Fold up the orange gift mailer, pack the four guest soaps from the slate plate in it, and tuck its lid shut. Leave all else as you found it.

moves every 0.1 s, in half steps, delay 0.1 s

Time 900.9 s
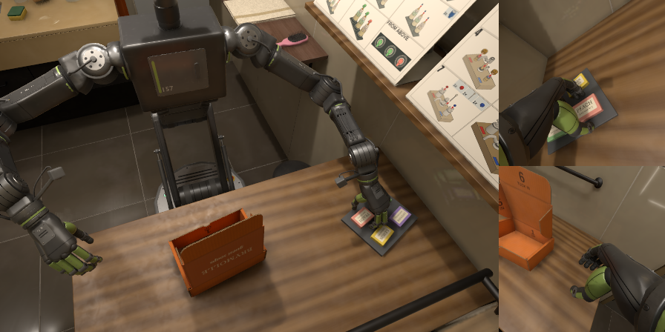C554 R408687320536593508554486417050t515514624i521579625m504579625r488580622l473581609e331656395 L598723365500600500438500579060t515491625i523416625m506416625r490460566l479461560e568677459

L499508503
hold
Lt500494500i500506500m500506500
Lt500488500i500512500m500512500
Li500512500m500512500
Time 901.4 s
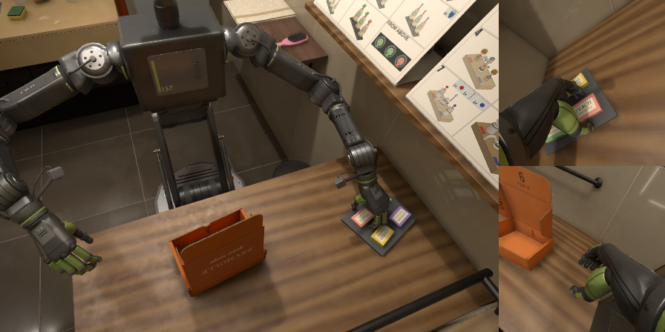C554 R408687320536593508554486417050t515514624i521579625m504579625r488580622l473581609e331656395 L598723364501600499438501579056t515490625i523419625m506419625r490460566l479461560e568677459

Lt500489500i500505500m500506500
Lt500490500i500505500m500505500
Lt500497499i500502499m500502499
Lt501493498i500505499m500504499r500500498l500500498
Lt501488498i499506499m500506499r500500497
Lm500505499r500500497l501500497
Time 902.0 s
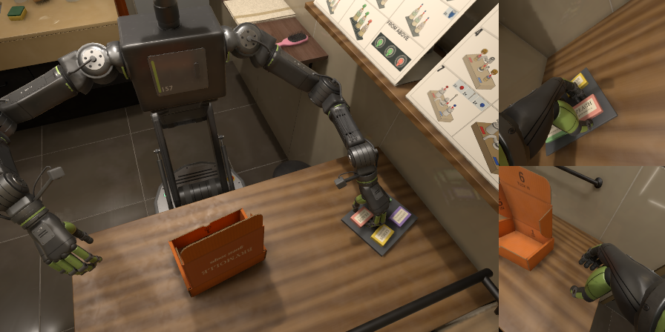C554 R408687320536593508554486417050t515514624i521579625m504579625r488580622l473581609e331656395 L598723364500600500438500579041t515484624i524428625m506429625r490460565l479461559e568677459

L498500505t501487498i499507499m500506499r500500497
L498490505t501486498i500508499m500507498r500500497l501499497
L500472504
L496450502t501487498r500500497l500500498
L469434504l500500498
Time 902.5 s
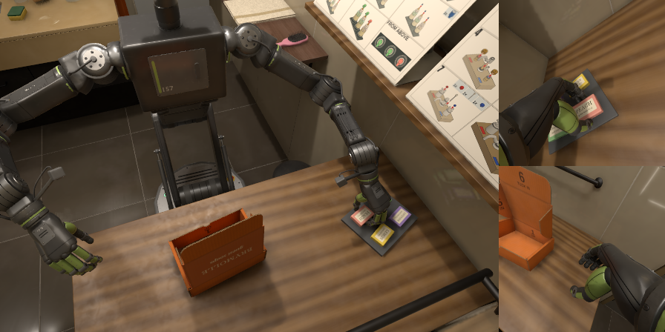C554 R408687320536593508554486417050t515514624i521579625m504579625r488580622l473581609e331656395 L598720364500600500438500579039t515483624i524429625m507429625r490460561l479460555e568676459

L438432508500502500500r500499497l500500498e512480508
L419450509500506500500
L410470513500510500500l500499498
L403482516500516500500
L399486517501522502500r499499499
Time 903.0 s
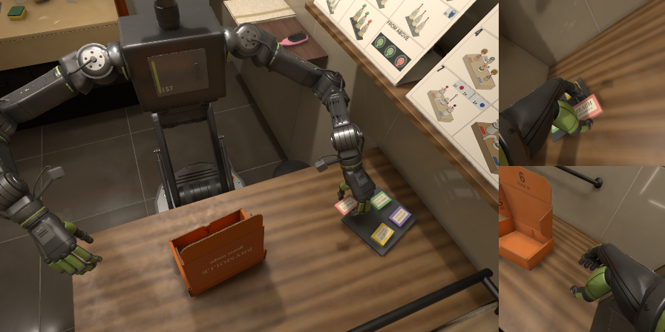C554 R408687320536593508554486417050t515514624i521579625m504579625r488580622l473581609e331656395 L579707366501600499443501582039t515483624i524429626m507429625r490459557l479459552e570673462

L395486519501528502500
L392488520501530502500
L391490518500532500500r500499499l500499499
L389492515500534500500
L388492511501532502500
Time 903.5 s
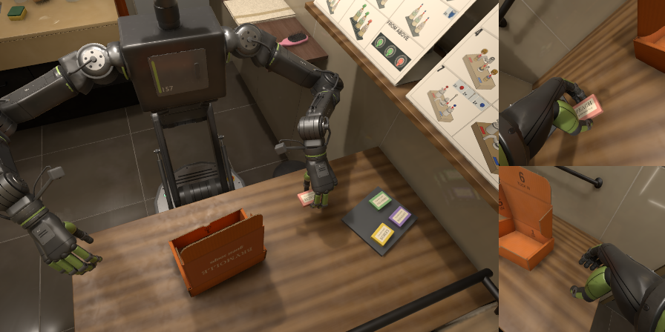C554 R408687320536593508554486417050t515514624i521579625m504579625r488580622l473581609e331656395 L550704370501600500466501594039t515483624i524429626m507429625r490458556l478458551e570675463

L388492506501528502500
L392492500500524500500
L395492495500518500500
L398492487501512502500e461522430
L401494480e451520423
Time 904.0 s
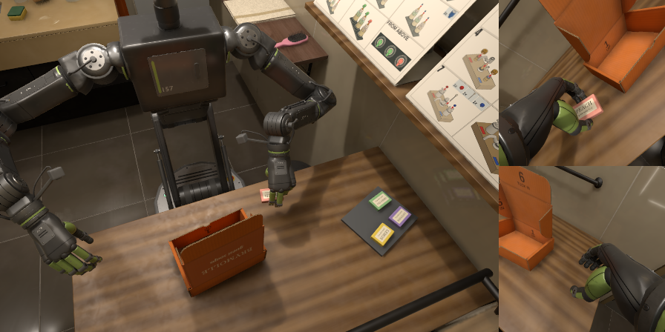C554 R408687320536593508554486417050t515514624i521579625m504579625r488580622l473581609e331656395 L520703370500600500488500599039t515483624i524429626m507429625r490458556l478458550e564682452

L401494473
L399494470
L403494464
L407496458497500499500
L415498450
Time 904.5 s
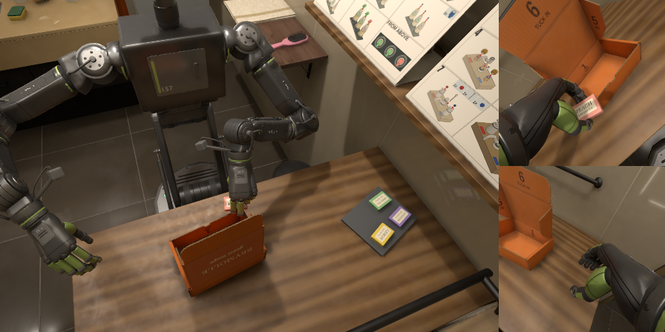C554 R408687320536593508554486417050t515514624i521579625m504579625r488580622l473581609e331656395 L493702361500600501489499599039t515483624i524429626m507429625r490458556l478458550e547687430

L424498440
L432500428
L437502420
L444502410e433468445
L453502411t502487498r500499500
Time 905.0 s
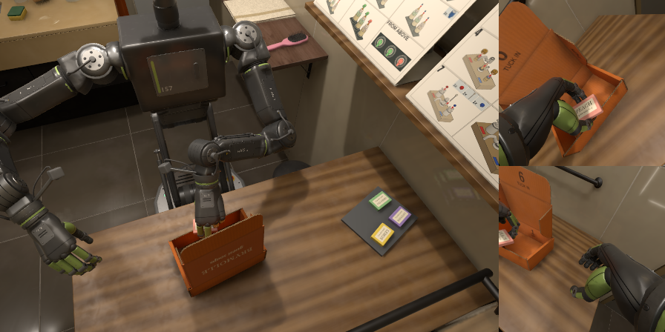C554 R408687320536593508554486417050t515514624i521579625m504579625r488580622l473581609e331656395 L473703341500600501489500599039t515483624i524429626m507429625r490458556l478458550e527684413

L475500443
hold
L504498500
hold
hold
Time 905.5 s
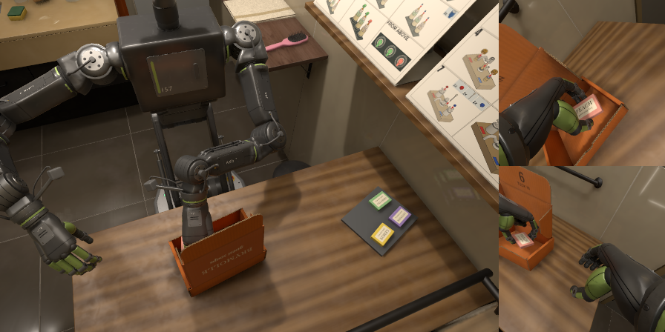C554 R408687320536593508554486417050t515514624i521579625m504579625r488580622l473581609e331656395 L468704331500600500489500599039t516483624i524429626m507429625r490457556l478458550e518679406

hold
hold
hold
hold
L504496505
hold
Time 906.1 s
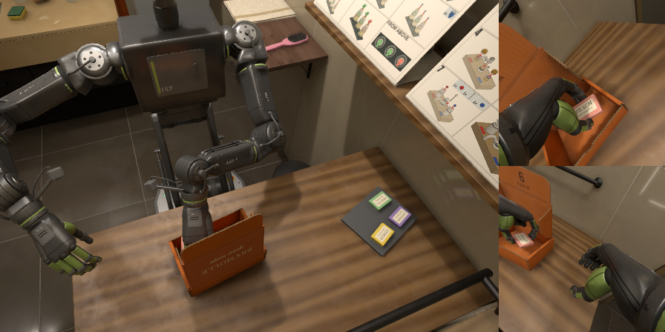C554 R408687320536593508554486417050t515514624i521579625m504579625r488580622l473581609e331656395 L468704331500600500489500599039t516483624i524429626m507429625r490457556l478458550e518679407

hold
hold
L506532498
L508566493
L508574493
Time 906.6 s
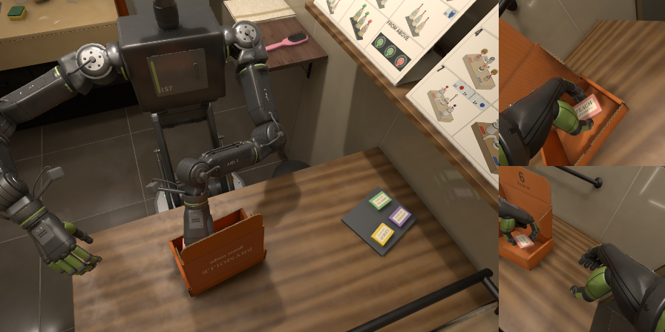C554 R408687320536593508554486417050t515514624i521579625m504579625r488580622l473581609e331656395 L469711330500600500489500599039t516483624i524429626m507429625r490457556l478458550e519682408

L509558494
L506546498
L504538500
L503528501
L503520501t500490499i499506499m499505499
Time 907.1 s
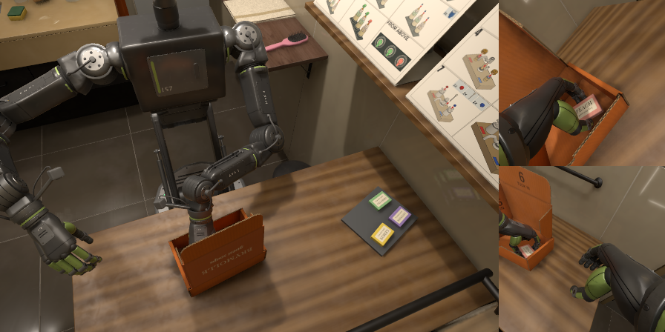C554 R408687320536593508554486417050t515514624i521579625m504579625r488580622l473581609e331656395 L470723329500600500489500599039t516483624i524429626m507429625r490457556l478458550e518687411

L501510502t500497500i500502500m500502500
Lt500501500i500499500m500499500
Lt500503500i500496500m500497500
L501500502t500504500i500494500m500495500
Lt500508500i500487500m500488500r500502504l500502504
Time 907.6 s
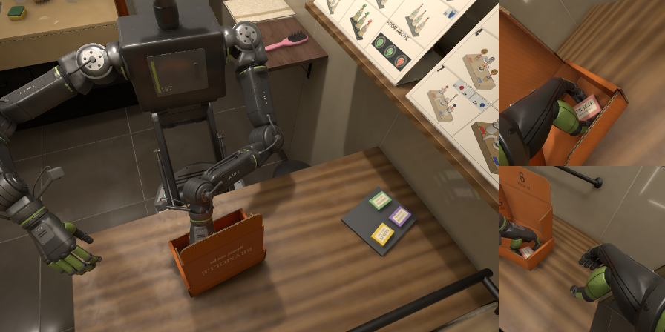C554 R408687320536593508554486417050t515514624i521579625m504579625r488580622l473581609e331656395 L470725329500600500489500599044t515486625i524427625m507427625r490457556l478458550e518688412

Lt500506500i500486500m500489500r500501503l500501503
Lt500503500i500488499m500490500r500502507l501502505
L503494501t500498500m500494500r500500504
L502470504t500497500i499500500r500500504l500500502
L499438507t500495500i500503501m500502500r500501503l500500504e507474484
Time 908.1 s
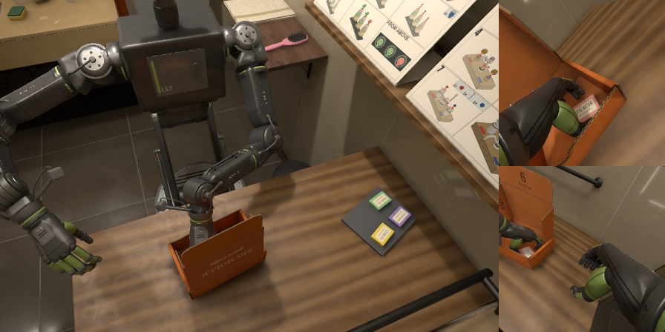C554 R408687320536593508554486417050t515514624i521579625m504579625r488580622l473581609e331656395 L471725329500600500489500599063t515491625i524412625m507414625r490459563l479461556e517688412

L500412517t500491500i500506501m500507500r500501501l500500502e511466480
L503402529t499500500i500504500m500503500r500501502l501501503e515468483
L511426543t500497500i500503500m500501500r500500501l501500501
L521458558t500504500i500501500m500499500
L542480576
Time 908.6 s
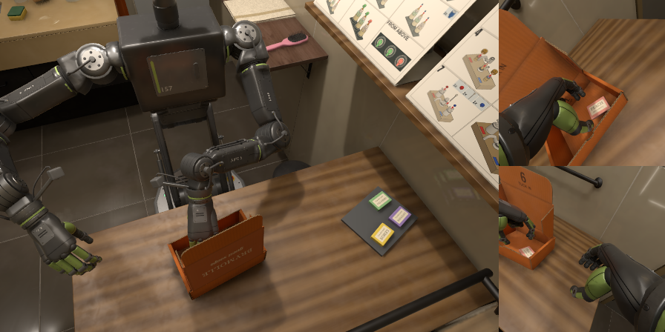C554 R408687320536593508554486417050t515514624i521579625m504579625r488580622l473581609e331656395 L472705336500600499489501599053t515486625i524418625m507418625r490460566l479461559e522682409

L558488589i500499500
L572492592
L578496587
L586498573
L593500559e579494572
